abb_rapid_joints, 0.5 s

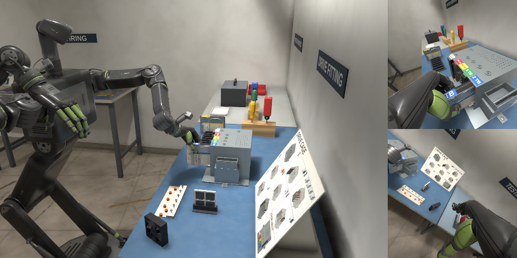R joints 58 102 -15 128 103 -88 35, 311 -368 379, 0 0 -100, 100 0 0, 96, tips 15 -12 123, 21 106 124, 4 106 125, -13 107 122, -28 104 102. L joints 98 5 -118 79 -114 95 -11, 584 91 130, 46 2 -89, -9 -99 -7, 32, tips 15 -23 124, 22 -70 125, 4 -70 125, -12 -71 122, -28 -73 109. Torso joints 421. Base. Camera 828 -1040 676, -21 91 -37, 98 21 -3
T_ROB_R: MoveAbsJ [57.8,101.6,-14.6,128.3,102.6,-88.4,34.6], vmax, fine, tool0;
T_ROB_R: g_MoveTo 96.0;
T_ROB_R: Set_thumb [14.9,-12.0,123.1];
T_ROB_R: Set_index [21.1,105.6,124.2];
T_ROB_R: Set_middle [3.9,106.3,125.3];
T_ROB_R: Set_ring [-12.5,106.7,121.6];
T_ROB_R: Set_little [-28.2,104.3,102.2];
T_ROB_L: MoveAbsJ [97.6,5.0,-118.4,78.9,-114.1,95.3,-10.6], vmax, fine, tool0;
T_ROB_L: g_MoveTo 32.2;
T_ROB_L: Set_thumb [15.3,-23.2,123.9];
T_ROB_L: Set_index [21.5,-70.4,124.9];
T_ROB_L: Set_middle [4.0,-70.4,125.2];
T_ROB_L: Set_ring [-12.4,-70.9,121.8];
T_ROB_L: Set_little [-28.0,-72.8,109.0];
Set_torso [420.9];
Set_base [0.0,0.0,0.0];

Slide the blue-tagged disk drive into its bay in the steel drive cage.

T_ROB_R: MoveAbsJ [57.8,101.6,-14.7,128.2,102.5,-88.3,34.5], vmax, fine, tool0;
T_ROB_L: MoveAbsJ [97.2,6.8,-115.4,93.3,-110.0,101.9,5.2], vmax, fine, tool0;
T_ROB_L: Set_thumb [15.4,-23.1,123.9];
T_ROB_L: Set_index [21.6,-70.2,124.9];
T_ROB_L: Set_middle [4.0,-70.3,125.3];
T_ROB_L: Set_ring [-12.3,-71.0,121.8];
T_ROB_L: Set_little [-28.0,-73.0,109.0];
Set_base [0.0,0.1,0.0];
